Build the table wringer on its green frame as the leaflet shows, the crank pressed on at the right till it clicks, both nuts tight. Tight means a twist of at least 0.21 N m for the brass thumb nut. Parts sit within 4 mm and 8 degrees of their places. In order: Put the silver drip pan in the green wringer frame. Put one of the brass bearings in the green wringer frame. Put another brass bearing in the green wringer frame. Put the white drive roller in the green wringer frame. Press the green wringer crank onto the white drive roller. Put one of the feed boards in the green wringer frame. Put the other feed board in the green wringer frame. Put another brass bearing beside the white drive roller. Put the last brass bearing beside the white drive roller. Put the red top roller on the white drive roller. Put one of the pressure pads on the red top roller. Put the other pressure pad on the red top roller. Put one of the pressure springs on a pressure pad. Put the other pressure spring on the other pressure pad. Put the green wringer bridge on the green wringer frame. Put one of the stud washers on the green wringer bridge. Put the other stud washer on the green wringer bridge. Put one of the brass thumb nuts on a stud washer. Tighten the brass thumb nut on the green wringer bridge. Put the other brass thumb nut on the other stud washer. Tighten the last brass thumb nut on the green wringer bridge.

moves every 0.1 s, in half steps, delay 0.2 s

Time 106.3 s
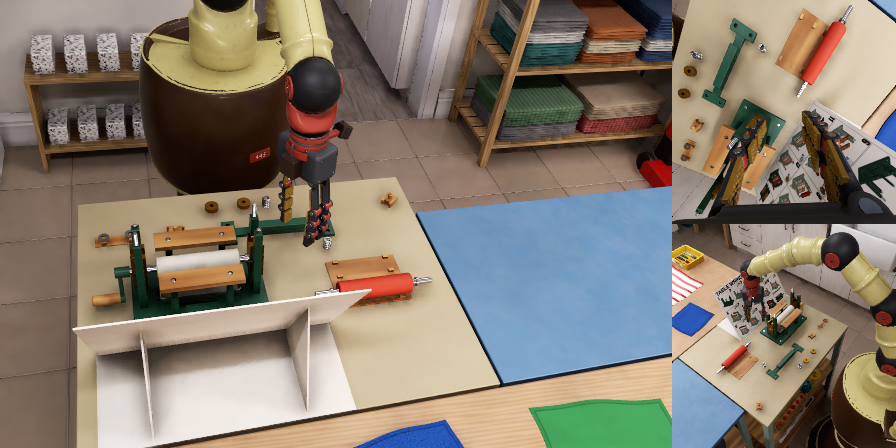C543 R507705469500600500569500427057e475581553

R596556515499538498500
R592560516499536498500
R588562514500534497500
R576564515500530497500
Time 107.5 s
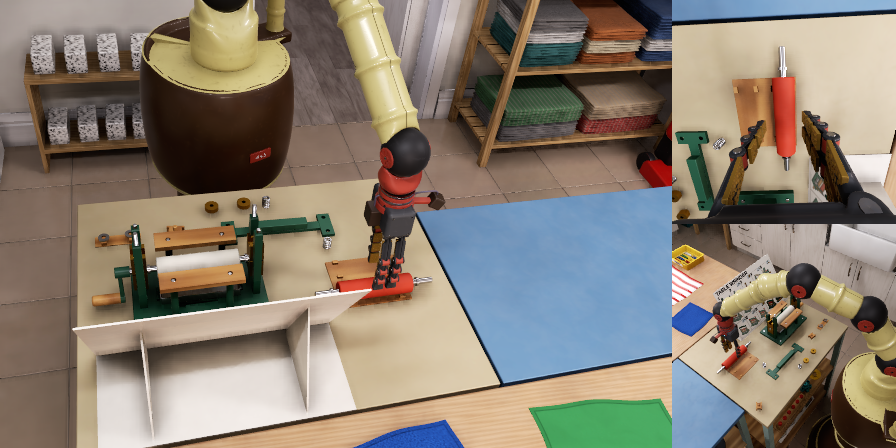C543 R542732473500600500527500404057e497600545

R498540501
R498550501
R500538500499500498473
R498528501
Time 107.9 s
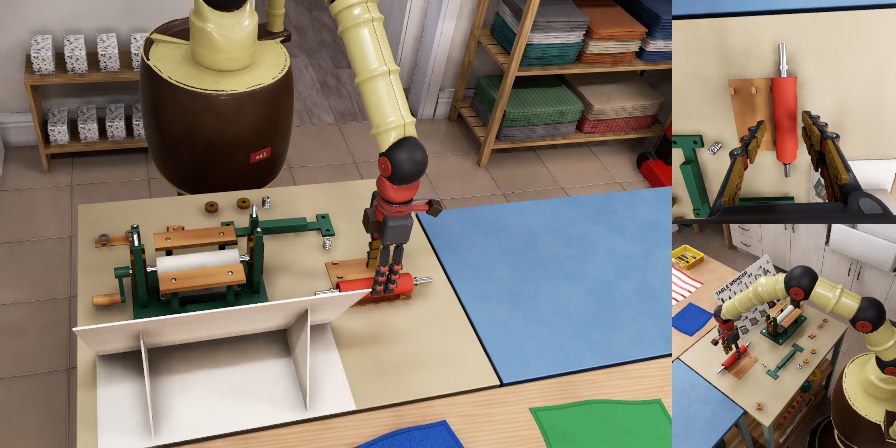C543 R542739473500600500527500404057e498604543

R497514502
R497504502
hold
R498498501
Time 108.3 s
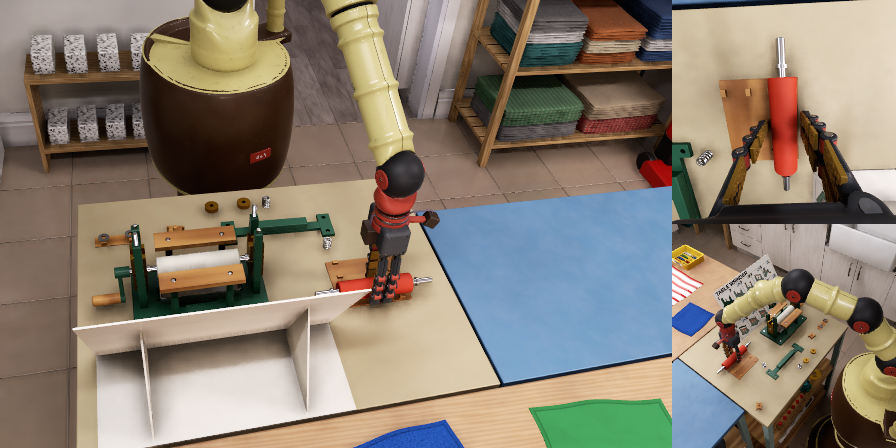C543 R542743473500600500527500404045e499606542

hold
hold
R498470501
R497438502
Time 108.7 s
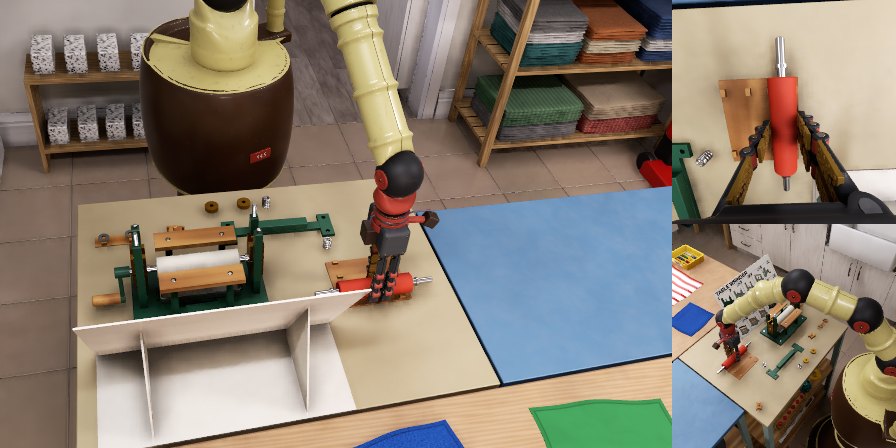C543 R542743473500600500527500404039e499606542

R493402498
R480386500
R460386497
R442396493
